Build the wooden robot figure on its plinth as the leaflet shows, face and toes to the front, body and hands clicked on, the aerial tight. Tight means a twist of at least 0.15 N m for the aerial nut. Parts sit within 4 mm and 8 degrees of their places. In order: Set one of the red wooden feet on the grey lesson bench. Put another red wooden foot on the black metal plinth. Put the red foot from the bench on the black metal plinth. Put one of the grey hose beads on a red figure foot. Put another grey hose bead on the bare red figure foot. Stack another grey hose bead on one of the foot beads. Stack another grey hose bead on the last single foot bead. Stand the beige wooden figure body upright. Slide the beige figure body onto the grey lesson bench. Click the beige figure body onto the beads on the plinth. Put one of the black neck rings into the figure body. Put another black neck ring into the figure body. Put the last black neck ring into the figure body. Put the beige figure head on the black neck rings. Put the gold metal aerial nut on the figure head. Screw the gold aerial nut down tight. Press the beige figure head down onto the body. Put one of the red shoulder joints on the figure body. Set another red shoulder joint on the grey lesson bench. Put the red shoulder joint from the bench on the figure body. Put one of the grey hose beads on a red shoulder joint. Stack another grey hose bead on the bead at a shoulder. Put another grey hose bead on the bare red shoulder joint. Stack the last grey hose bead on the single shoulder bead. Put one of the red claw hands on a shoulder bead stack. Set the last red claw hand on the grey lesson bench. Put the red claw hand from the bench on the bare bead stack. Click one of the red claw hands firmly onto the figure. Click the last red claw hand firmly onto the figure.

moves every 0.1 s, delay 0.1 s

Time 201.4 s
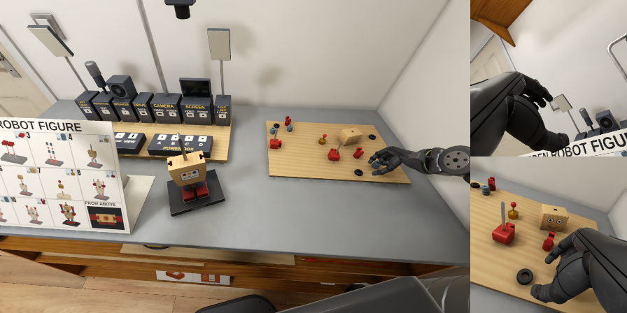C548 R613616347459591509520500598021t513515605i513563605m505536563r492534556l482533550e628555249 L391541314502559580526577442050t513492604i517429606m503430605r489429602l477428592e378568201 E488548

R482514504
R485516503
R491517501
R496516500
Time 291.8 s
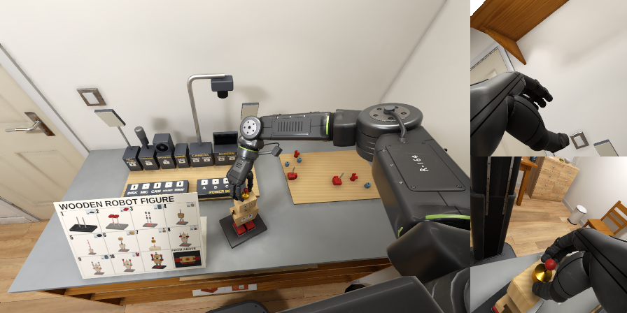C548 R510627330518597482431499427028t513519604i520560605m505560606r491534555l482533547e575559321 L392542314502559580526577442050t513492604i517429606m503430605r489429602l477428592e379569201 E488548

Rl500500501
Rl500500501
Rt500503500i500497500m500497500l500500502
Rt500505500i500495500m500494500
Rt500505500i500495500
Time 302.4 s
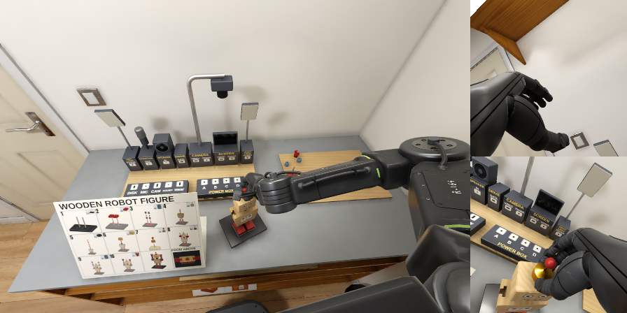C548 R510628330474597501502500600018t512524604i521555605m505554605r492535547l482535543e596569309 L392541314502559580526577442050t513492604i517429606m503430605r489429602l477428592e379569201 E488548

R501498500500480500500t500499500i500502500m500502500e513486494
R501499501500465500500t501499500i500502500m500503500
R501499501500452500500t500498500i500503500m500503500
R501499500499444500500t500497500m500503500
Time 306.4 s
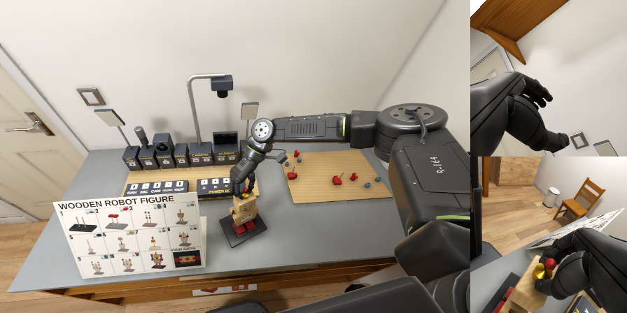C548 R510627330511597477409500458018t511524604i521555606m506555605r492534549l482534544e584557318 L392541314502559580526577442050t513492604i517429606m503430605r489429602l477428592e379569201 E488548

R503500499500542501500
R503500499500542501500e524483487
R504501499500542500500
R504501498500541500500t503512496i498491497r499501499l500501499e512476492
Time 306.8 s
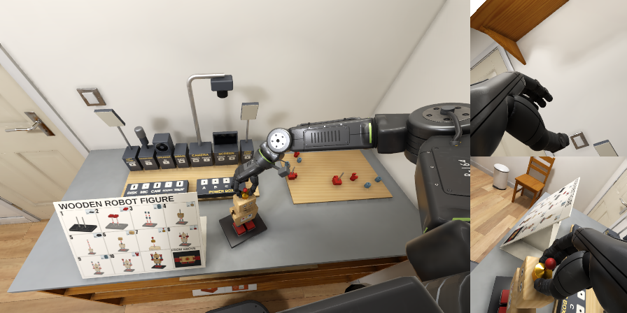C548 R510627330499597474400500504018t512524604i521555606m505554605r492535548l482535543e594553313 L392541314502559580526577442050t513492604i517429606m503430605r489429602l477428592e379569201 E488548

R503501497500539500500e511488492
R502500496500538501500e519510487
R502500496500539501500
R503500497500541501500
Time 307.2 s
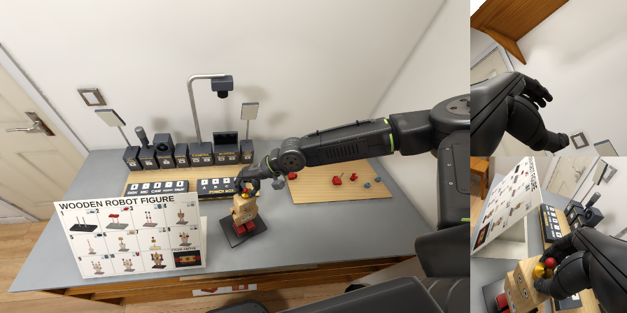C548 R510628330489597477412501548018t513524604i520555605m505554605r491535547l482535543e598548310 L392541314502559580526577442050t513492604i517429606m503430605r489429602l477428592e379569202 E488548

R503500499501542500500
R502500499502543500500
R501499500502543500500
R500499500501544501500
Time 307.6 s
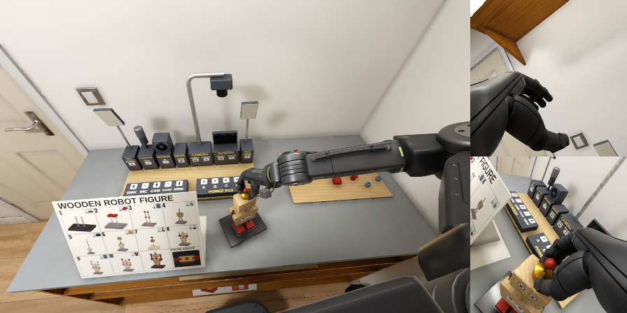C548 R510627330480597484443501582018t513523604i520554605m505554605r491535547l482535543e603559306 L392540314502559580526577442050t513492604i517429606m503430605r489429602l477428592e378568202 E488548

R500499499501542501500e480519511
R501499498501536500500
R501499498501529500500t501513497i498492498r500501500
R501499498501518499500
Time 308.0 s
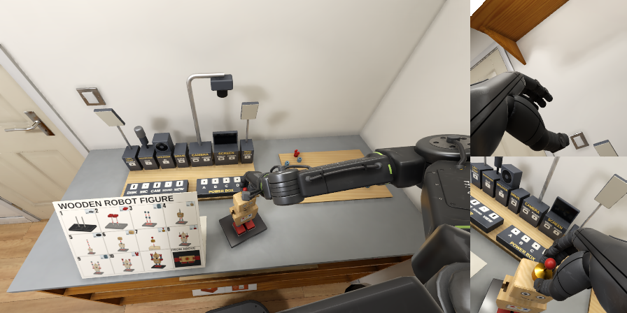C548 R510627330474596496486500599018t513523604i520554605m505553605r491535547l482535543e599566308 L392541314502559580526577442050t513492604i517429606m503430605r489429602l477428592e378569201 E488548

hold
hold
hold
hold
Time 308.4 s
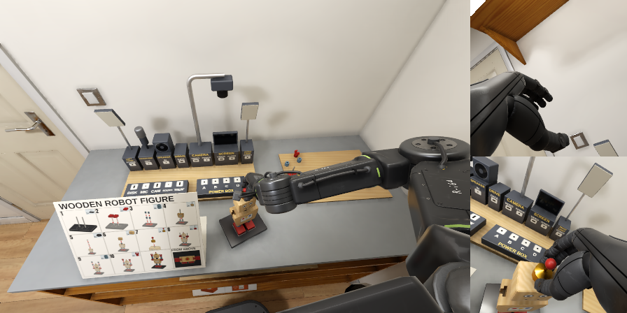C548 R510627330474597501501500600018t512524604i520555606m505554605r491536547l482536543e596569310 L392541314502559580526577442050t513492604i517429606m503430605r489429602l477428592e379569201 E488548

Rt501506499i500496499m500498499
R501499500500498500500t499500500i500499500m500500501e500495501
R501498500500490500500t500499500i500501500m500501500
R501498500500480500500t500499500i499502500m500502500
R501499501500465500500t500498500i500502500m500502500
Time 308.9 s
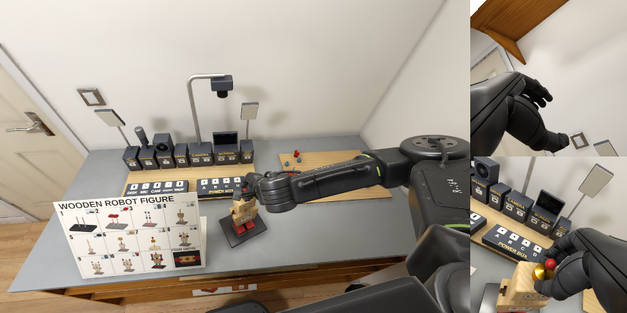C548 R510627330475597500499500600020t511522605i520556606m505555606r491536547l482536543e596568310 L392541314502559580526577442050t513492604i517429606m503430605r489429602l477428592e379569201 E488548

R501499501499452500500t500498500i500503500m500503500e521475488
R501499501499444501500t500497500i500503500m500503500
R500498501499442501500t500498500e503459503
R500497501500447502500i500502500
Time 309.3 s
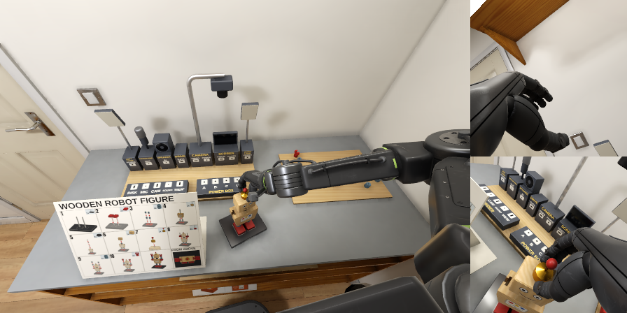C548 R510628330479597487453502588026t511520605i520559606m505558605r491536547l482536543e602561306 L392541314502559580526577442050t513492604i517429606m503430605r489429602l477428592e378569201 E488548

R499497503501454502500m500501500r500500501l500500501e482458516 Le500499501
R499497504501460502500e486482511
R499498504501458501500t501500500r500498502l500498502e488507509
R498498501500452501500r500499503l500499502
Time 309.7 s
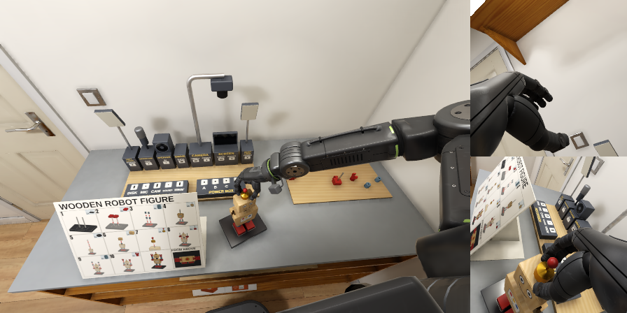C548 R510628330488597478413501550029t511519604i520561606m505560606r491536548l481536543e599549310 L392542314502559580526577442050t513492604i517429606m503430605r489429602l477428592e379569201 E488548

R498498499499445502500r500500503l501498503
R497497498499441502500m501500500r500500503l501498503
R496498498499439502500r500500503l501499503e458519522
R496499498499440501500l501499502e450508524
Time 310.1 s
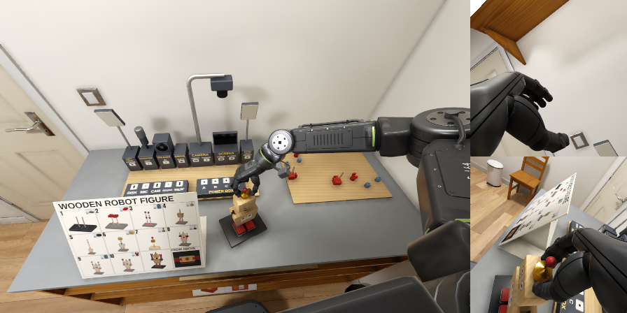C548 R510627330502597475400501495029t512519604i520561606m505560605r491535551l482533547e593557314 L392541314502559580526577442050t513492604i517429606m503430605r489429602l477428592e378569202 E488548

R497499497499446501500i500499500r500500502e450503522
R498499497500456500500l500500501e457498517
R500499498500470500500
Rr500500501
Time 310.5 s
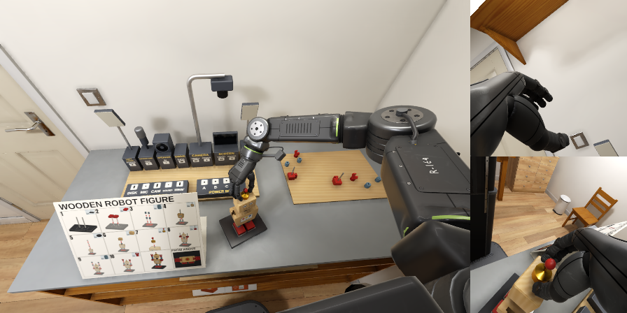C548 R510627330515597479422499437029t512519604i520560606m506560605r492535554l482532549e579559320 L392541314502559580526577442050t513492604i517429606m503430605r489429602l477428592e379569201 E488548

Rl500500501
Rr500499501
hold
hold
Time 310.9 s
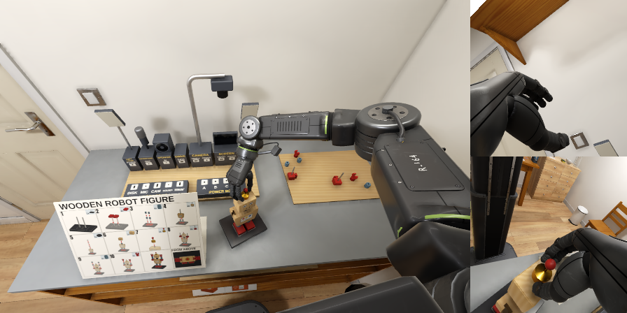C548 R510627330518597482432499427028t512519604i520560606m506560605r492535555l482532550e574559322 L392541314502559580526577442050t513492604i517429606m503430605r489429602l477428592e379569201 E488548

R501500499t500504500i500494500m500495500
Rt500505500i500493500m500494500
Rt500505500i500493499m500494500
Rt500505500i500498499m500494500
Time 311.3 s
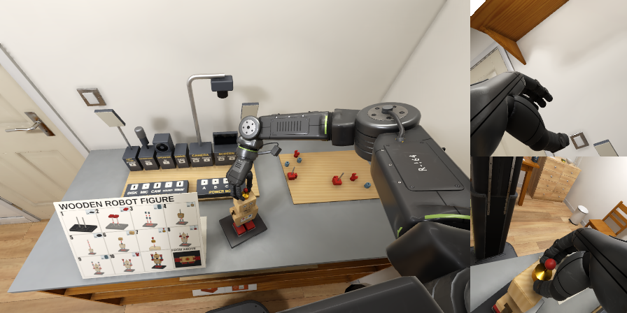C548 R510627330519597482432499427021t512522605i520555606m506555606r492534555l482532550e574559322 L392541314502559580526577442050t513492604i517429606m503430605r489429602l477428592e379569201 E488548

Rt501504499i500495499m500498499
Rt501509497i499493498m499496497r500500498l500501499
Rt501510497i499492498l501500498
Rr500500497l501500498
R501499499501502500500t501508498m500496499l501500498e499496501
R502499499501508500500r500500498l501500498
R502500500500516500500r500500498l500500498
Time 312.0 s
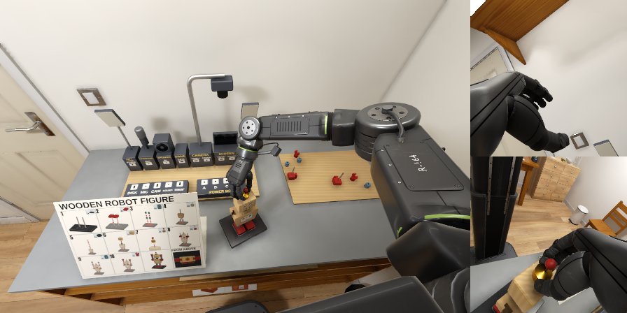C548 R510627330519597482431499427018t512523604i521555606m505554605r492534552l483533548e574559322 L392541314502559580526577442050t513492604i517429606m503430605r489429602l477428592e379569201 E488548

R503500500500527500500
R503500500500535500500t502509498r500500498l500500498e530497489
R503500500500540500500t502510498r500500498
R504500500500542501500t503511497i498492498m500495498r500501498l500501498
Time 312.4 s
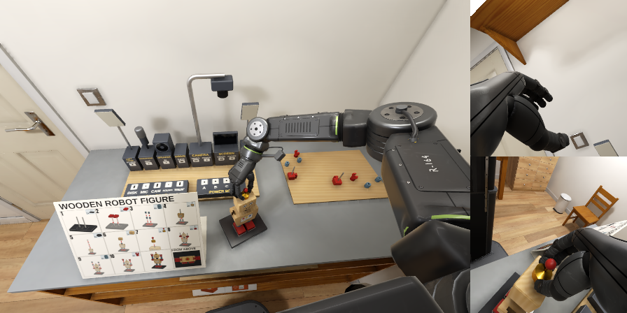C548 R510627330514597478416500446018t512523604i521554606m505554605r492534550l482533546e581558320 L392541314502559580526577442050t513492604i517429606m503430605r489429602l477428592e379569201 E488548

R504500500500542501500t503513496r500501498e531490485
R504500499500542501500i498491497
R504500499500542500500t502512497r500501499l500501499
R504500499500542500500
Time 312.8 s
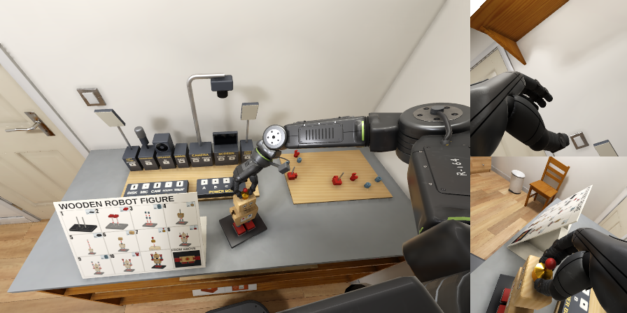C548 R510628330503597475400500491018t512524604i520554606m505554605r492534548l482534544e591555315 L392541314502559580526577442050t513492604i517429606m503430605r489429602l477428592e379569201 E488548

R504500499500541500500e511479492
R503500498500539501500e509484493
R503500496500537501500e515503489 Le500500501
R502500496500537501500e520522485 Le500499501
